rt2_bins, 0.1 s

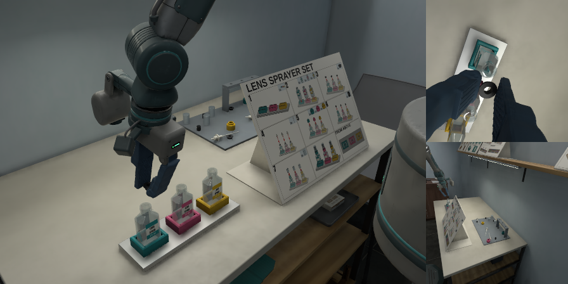R 464 420 161, 24 2 -97, 97 8 24, 20. Base. Camera 3 714 532, 61 -63 -48, -72 -70 -1

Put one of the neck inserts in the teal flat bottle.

0 130 130 122 126 126 128 202 128 128 128
